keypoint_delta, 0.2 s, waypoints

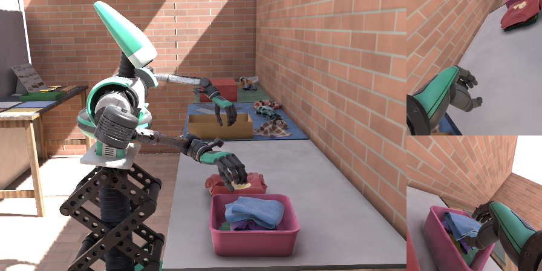R 92 463 1130, 42 76 -49, 48 -65 -59, 50, tips 15 14 124, 21 79 125, 4 79 125, -12 80 122, -27 82 109. L 95 460 1881, 10 99 -9, -73 14 66, 33, tips 15 -23 124, 21 -70 125, 4 -71 126, -13 -71 122, -28 -73 109. Base. Camera 600, -1 27 96, 100 2 0

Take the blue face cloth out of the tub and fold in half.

R503501503496500498495501497t500500500i500500500r500500500l500499500 L500500500496500503503499497t500501500i500500500m500500500r500500500l500500500
